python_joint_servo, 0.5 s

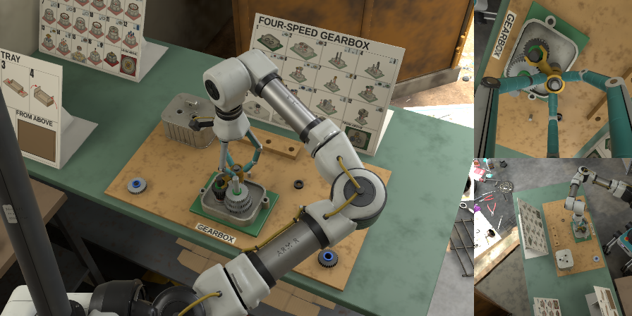R joints 129 61 -94 100 -77 103 -114, 551 -279 119, 0 -1 -100, 90 -43 0, 26, tips 0 -17 199, 18 11 199, -18 10 199. Torso joints 143. Base. Camera -278 -378 1157, 64 7 -77, 3 -100 -7
arm.servo_j([2.253, 1.066, -1.636, 1.752, -1.347, 1.806, -1.996])
arm.gripper.move(0.026)
arm.move_thumb(0.000, -0.017, 0.199)
arm.move_index(0.018, 0.011, 0.199)
arm.move_middle(-0.018, 0.010, 0.199)
torso.move(0.143)
base.move(0.000, 0.000, 0.000)

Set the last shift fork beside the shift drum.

arm.servo_j([2.240, 1.071, -1.641, 1.761, -1.356, 1.791, -1.969])
arm.gripper.move(0.011)
arm.move_thumb(0.000, 0.001, 0.193)
arm.move_index(-0.005, -0.004, 0.190)
arm.move_middle(0.005, -0.004, 0.189)
